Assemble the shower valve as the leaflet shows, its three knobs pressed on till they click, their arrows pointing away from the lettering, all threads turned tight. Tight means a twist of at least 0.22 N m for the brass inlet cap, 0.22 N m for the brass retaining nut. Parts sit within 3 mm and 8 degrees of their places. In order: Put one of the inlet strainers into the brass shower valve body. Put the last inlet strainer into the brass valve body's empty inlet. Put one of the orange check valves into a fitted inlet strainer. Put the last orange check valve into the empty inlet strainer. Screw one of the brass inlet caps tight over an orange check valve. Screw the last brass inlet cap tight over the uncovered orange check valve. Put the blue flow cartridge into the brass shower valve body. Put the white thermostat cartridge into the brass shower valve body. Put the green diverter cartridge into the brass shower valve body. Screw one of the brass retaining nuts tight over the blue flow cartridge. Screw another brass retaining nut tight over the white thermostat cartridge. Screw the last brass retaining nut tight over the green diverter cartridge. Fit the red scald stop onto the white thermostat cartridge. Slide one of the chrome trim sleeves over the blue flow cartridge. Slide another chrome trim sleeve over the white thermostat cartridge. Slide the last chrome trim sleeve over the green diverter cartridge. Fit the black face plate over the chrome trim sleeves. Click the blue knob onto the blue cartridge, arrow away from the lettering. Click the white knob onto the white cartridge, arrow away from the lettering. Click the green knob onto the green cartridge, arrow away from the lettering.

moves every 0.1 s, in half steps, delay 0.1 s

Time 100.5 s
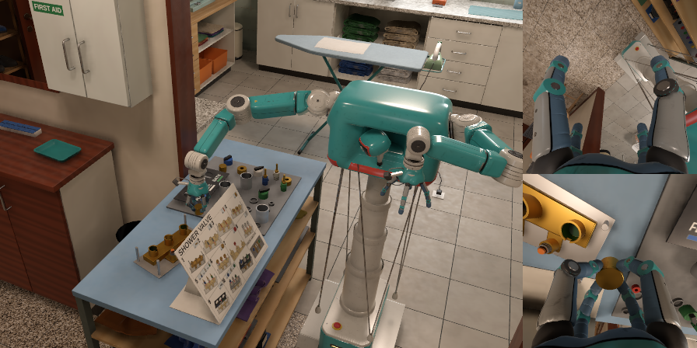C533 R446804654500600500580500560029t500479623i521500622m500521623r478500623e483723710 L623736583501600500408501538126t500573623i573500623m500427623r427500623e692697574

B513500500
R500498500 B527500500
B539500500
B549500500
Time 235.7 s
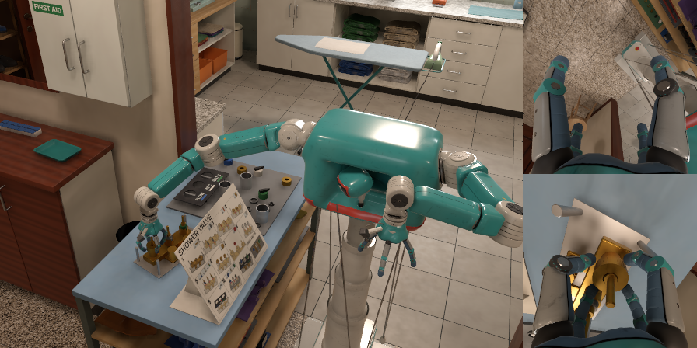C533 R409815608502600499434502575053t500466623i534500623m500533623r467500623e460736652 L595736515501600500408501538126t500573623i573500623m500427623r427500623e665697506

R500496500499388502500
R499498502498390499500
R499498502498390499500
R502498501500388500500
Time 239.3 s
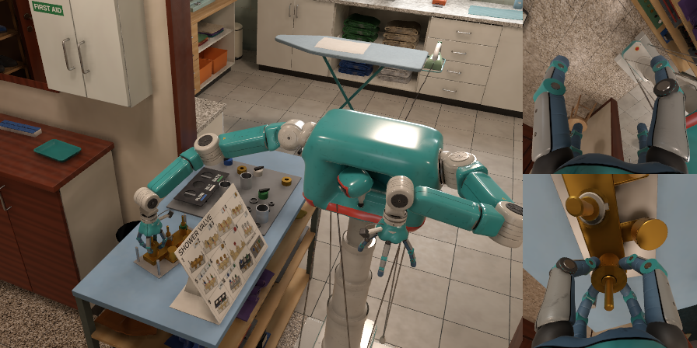C533 R409815607501600499474500403039t500473623i525500623m500525623r473500622e459735652 L595736515501600500408501538126t500573623i573500623m500427623r427500623e665697506

R500496506500612500500
R500496506501612498500
R500496506501612498500e499498498
R502496507502612499500
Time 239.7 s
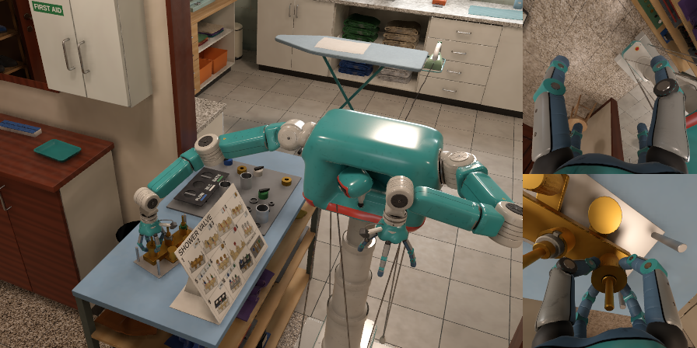C533 R408815607501600499411501454039t500473623i525500623m500525623r473500622e459735652 L595736515501600500408501538126t500573623i573500623m500427623r427500623e665697506

R502494507502612499500
R502494507501612498500
R504496507501612498500
R505494506502610499500
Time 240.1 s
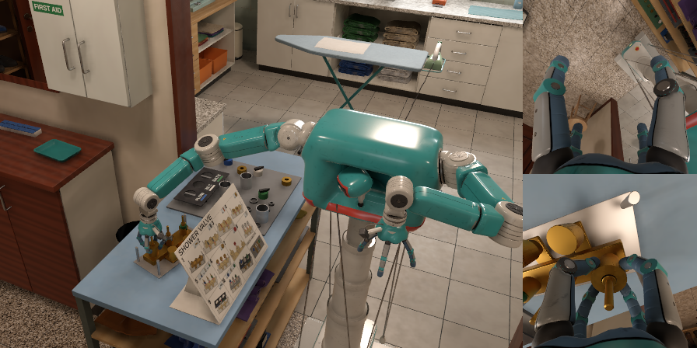C533 R408815607501600499406502535039t500473623i525500623m500525623r473500622e460736652 L594736515501600500408501538126t500573623i573500623m500427623r427500623e665697506

R505494506502610499500
R505494506501612498500e499498504
R505494506500612500500
R505494504501612498500
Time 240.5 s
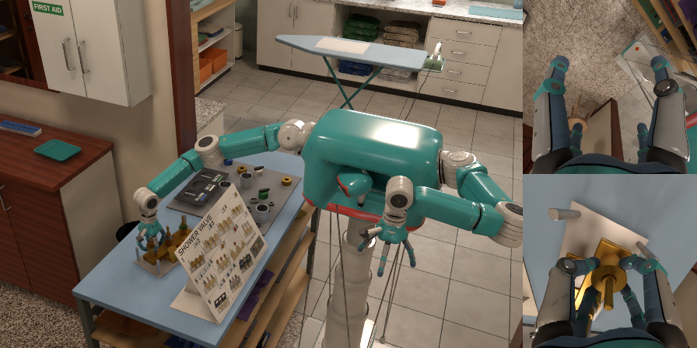C533 R408815607501600499462501593038t500473623i525500623m500525623r473500622e460736652 L594736515501600500408501538126t500573623i573500623m500427623r427500623e664697506

R505494504501598498500
R505494504501556498500
R505494504500518500500
hold
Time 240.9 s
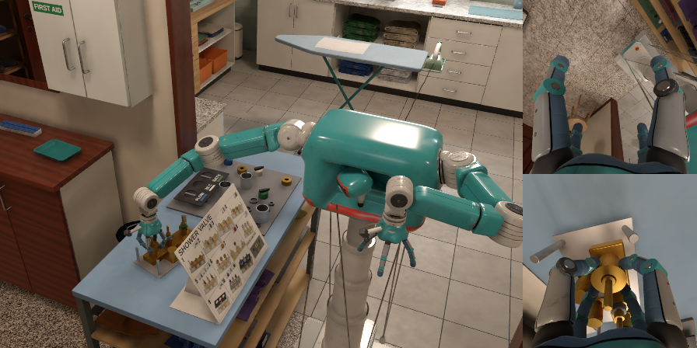C533 R408815607501600499508501600038t500473623i525500623m500525623r473500622e460737652 L594736515501600500408501538126t500573623i573500623m500427623r427500623e664697506

Ri475499488m500475488r524499489
Rt500513495i483499493m500483493r516499494
R503496503t500503499i496500499m500496499r504500499
R503496503501494498500t500499500i501500500m500501500r499500500
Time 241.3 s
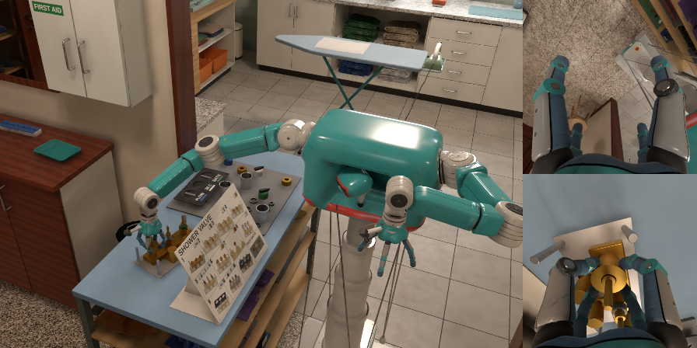C533 R408815607501600499508501600040t500472623i526500623m500525623r473500623e460737652 L594736515501600500408501538126t500573623i573500623m500427623r427500623e665697506

R504496501500484500500t500498500i502500500m500502500r498500500
R504498501500464500500t500497500i503500500m500503500r497500500
R502498501500430500500t500496500i505500500m500506500r495500500
R502498501498402499500i505500500m500506500r496500500
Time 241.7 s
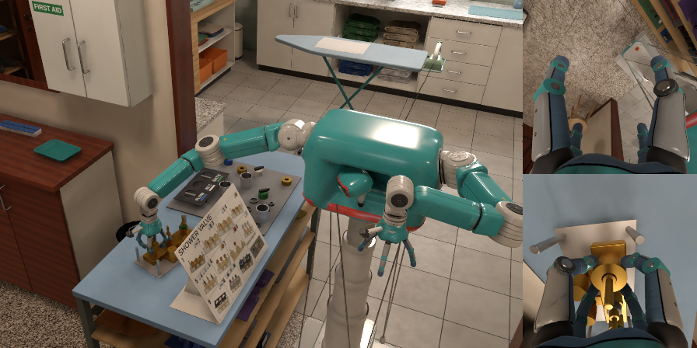C533 R408815608501600500479501598047t500468624i530500623m500529623r469500623e460737652 L595736515501600500408501538126t500573623i573500623m500427623r427500623e665697506

R502498501498390499500
R499496502499388502500
R499496502499388502500
R501498502498390499500e498492499
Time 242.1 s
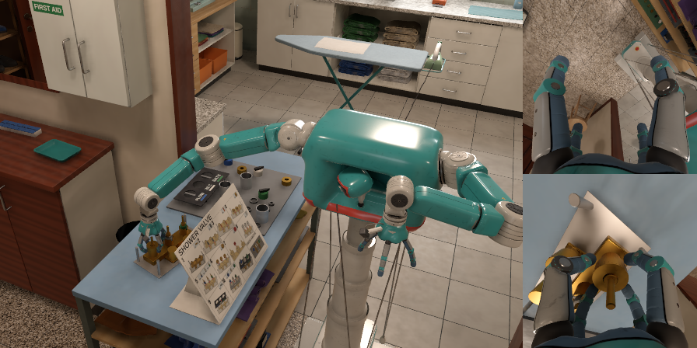C533 R408815608501600500414501551053t500467624i534500623m500533623r467500623e460737652 L595736515501600500408501538126t500573623i573500623m500427623r427500623e665697506

R502498501498390499500
R500496500499390502500
R500496500499388502500
R499498502498388499500
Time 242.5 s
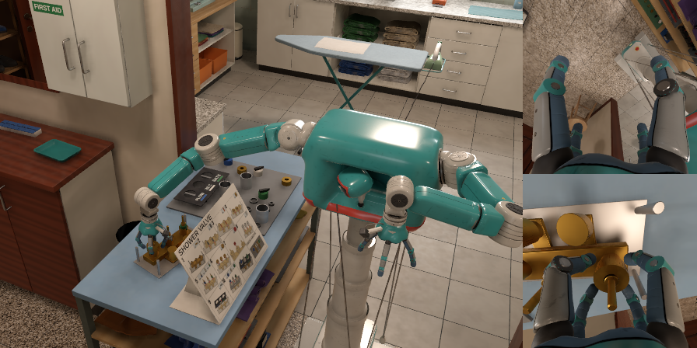C533 R409815608501600499402501481053t500467624i534500623m500533623r467500623e459735652 L595736515501600500408501538126t500573623i573500623m500427623r427500623e665697506

R499498502498388499500
R502498501500390500500
R502496501499390502500
R500496500498388501500
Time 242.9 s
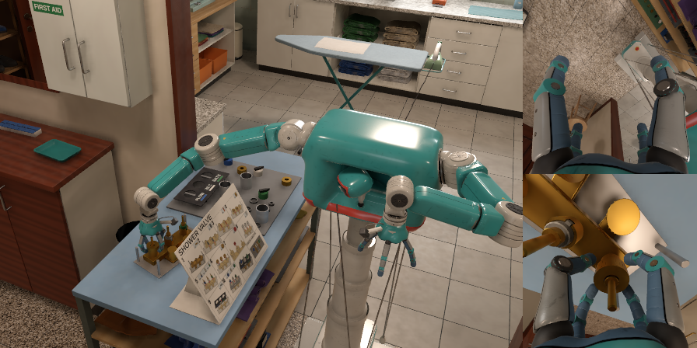C533 R409815608501600499457500410053t500467624i534500623m500533623r467500623e459735652 L595736515501600500408501538126t500573623i573500623m500427623r427500623e665697506

R499498502500388500500
R500498500500388500500e499494496
R502498501500390500500
R501496502498390501500
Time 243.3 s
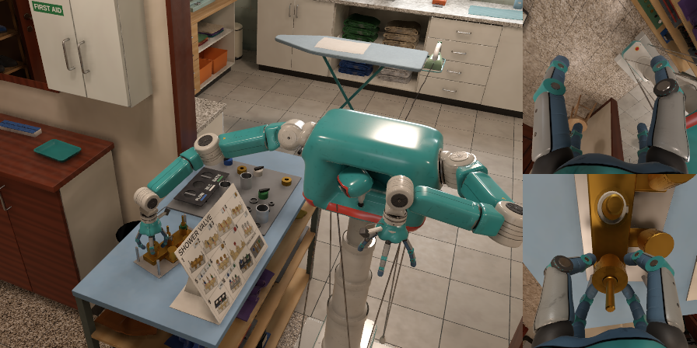C533 R408815607502600499528499404053t500467624i534500623m500533623r467500623e459735652 L595736515501600500408501538126t500573623i573500623m500427623r427500623e665697506

R501498502498388501500
R499498502499388502500
R500498500500388500500
R500496500500390500500t500506499i495500500m500495500r504500500
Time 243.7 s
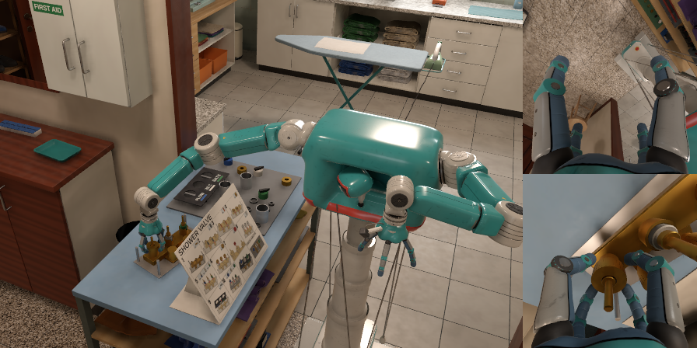C533 R409815607501600499594498465053t500467624i534500623m500533623r467500623e459735652 L595736515501600500408501538126t500573623i573500623m500427623r427500623e665697506

R501496502498390499500
R501498502498402501500t500506500i495500500m500495500r504500500
R501498502499442502500t500505500i495500500m500495500r504500500
Rt500499500i495500500m500495500r499500500
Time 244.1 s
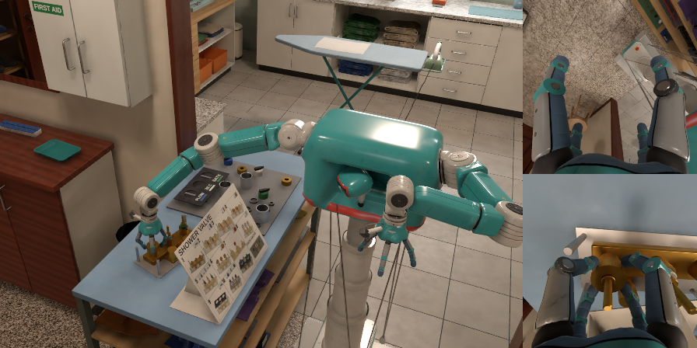C533 R408815608501600499596499527044t500472624i529500623m500529623r470500623e459734652 L595736515501600500408501538126t500573623i573500623m500427623r427500623e665697506

Ri495500500m500495500
R502498501500504500500t500503499i498500499m500498499r502500499
R500498500500514500500t500512496i489500495m500489495r513500496
R500498500500534500500t500519493i480500491m500480491r522500492
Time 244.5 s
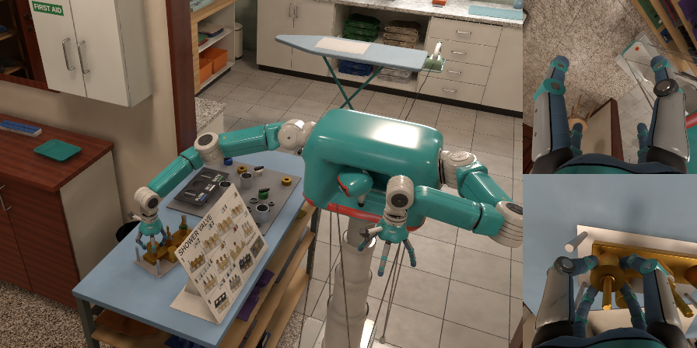C533 R409815608501600500597499526041t500472623i525500623m500526623r471500623e459735652 L595736515501600500408501538126t500573623i573500623m500427623r427500623e665697506

R500496500500568500500t500521491i475500487m500474487r526500488e497496497
R500496500500598500500r525500489
R499496502500610500500
R499496502501612498500
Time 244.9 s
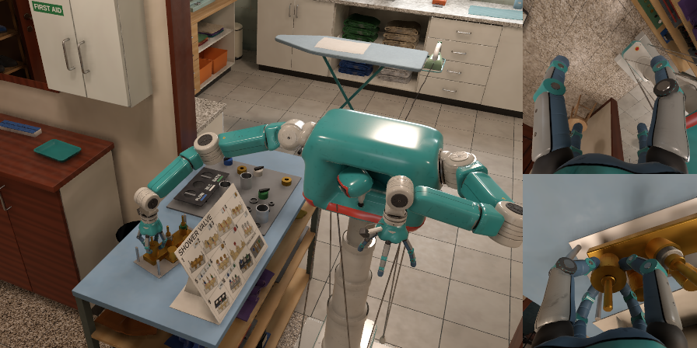C533 R409815607501600499593499463039t500473623i525500622m500525623r472500622e459734652 L595736515501600500408501538126t500573623i573500623m500427623r427500623e665697506

R499496502501612498500
R499496502502610501500
R499496504502610501500
R499496504501612498500e500496500
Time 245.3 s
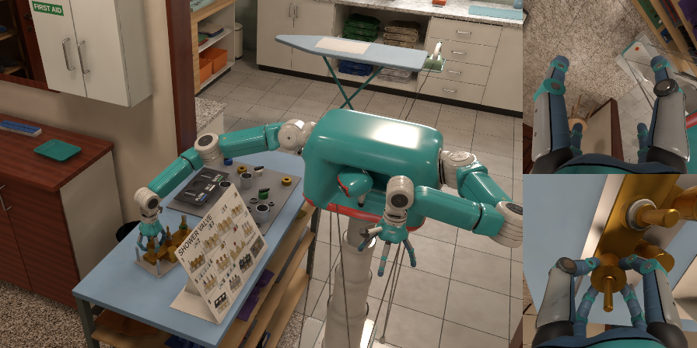C533 R409815607501600499545499411039t500473623i525500622m500525623r472500622e459735652 L595736515501600500408501538126t500573623i573500623m500427623r427500623e665697506

R499496504501612498500
R498496506502612499500
R500496506502612499500
R500494506502612499500
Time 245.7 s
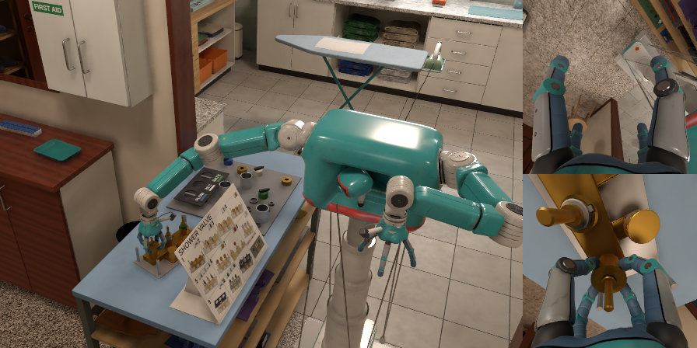C533 R409815607501600499455500411039t500473623i525500622m500526623r472500622e459735652 L595736515501600500408501538126t500573623i573500623m500427623r427500623e665697506

R500494506502612499500
R502496507502612501500
R502494507500612500500
R502494507501612498500e499496502
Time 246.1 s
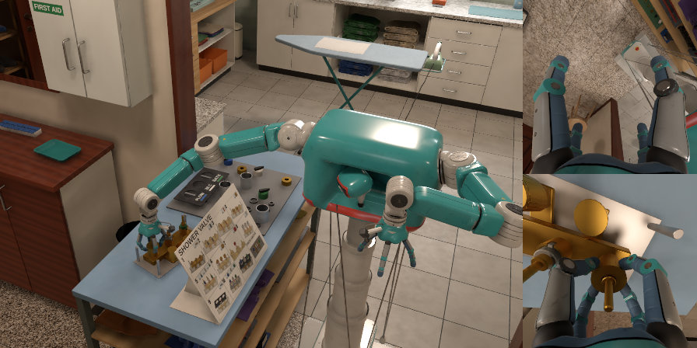C533 R408815607501600499404501473039t500473623i525500622m500526623r472500622e459736652 L594736515501600500408501538126t500573623i573500623m500427623r427500623e665697506

R502494507501612498500
R504494507502612499500
R505494506502610499500
R505494506501610498500
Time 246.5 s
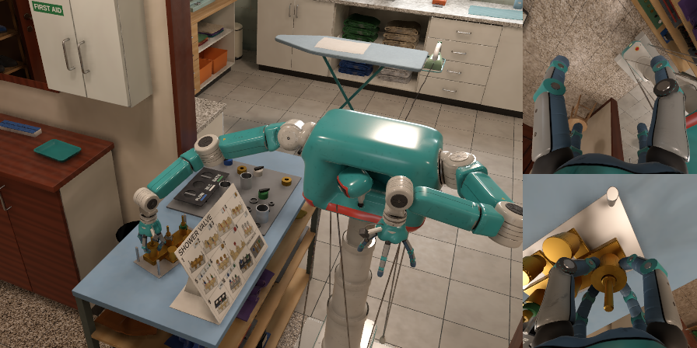C533 R408815607501600500415501553039t500473623i525500622m500525623r473500622e459736652 L594736515501600500408501538126t500573623i573500623m500427623r427500623e665697506

R505494506500610500500
R505494504501612498500
R505494504501612498500e499498502
R505494504501598498500
